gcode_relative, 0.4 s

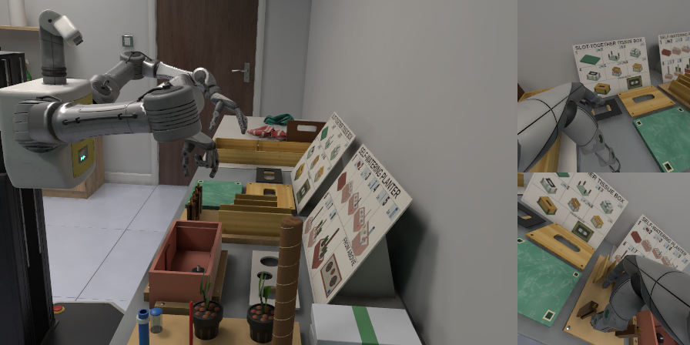R 474 -77 141, 1 0 -100, 99 -15 1, 37, tips 12 11 134, 16 83 135, 7 47 80, -11 43 71. L 548 339 184, -4 -50 -87, -100 7 0, 104, tips 9 10 133, 25 -112 135, 7 -113 135, -11 -113 131. Base. Camera 536 -1301 539, 8 95 -30, 100 -7 5

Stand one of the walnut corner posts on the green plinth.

T1 G91 G1 X-6.0 Y-5.0 Z-5.6 A0.1 B0.1 C-0.3 S19.3
T1 M100 (thumb) 1.1 10.8 0.0
T1 M100 (index) -0.9 -6.3 0.0
